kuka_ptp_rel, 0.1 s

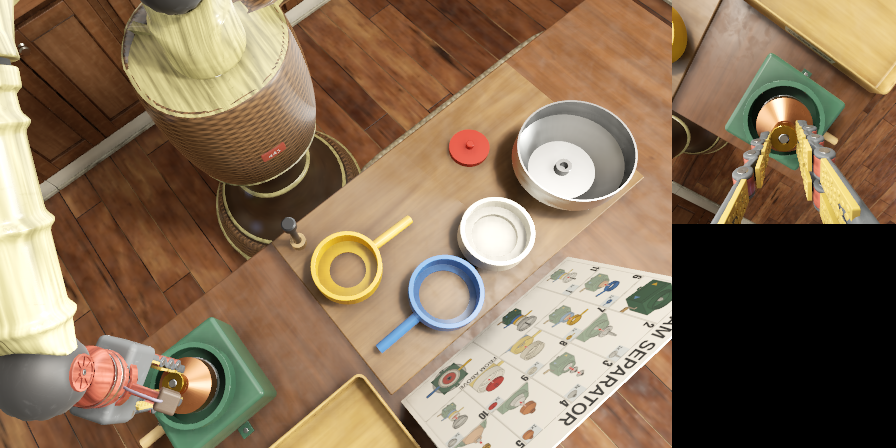R joints 32 23 23 79 -2 55 108, 568 -359 215, 0 0 -100, 66 -75 0, 30. Torso joints 190. Camera 764 -96 939, -34 10 -94, 54 83 -11

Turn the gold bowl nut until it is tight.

PTP_REL {A1 -0.03, A2 0.02, A3 0.02, A4 -0.04, A5 -0.01, A6 0.05, A7 11.83}
GRIP(20.0)
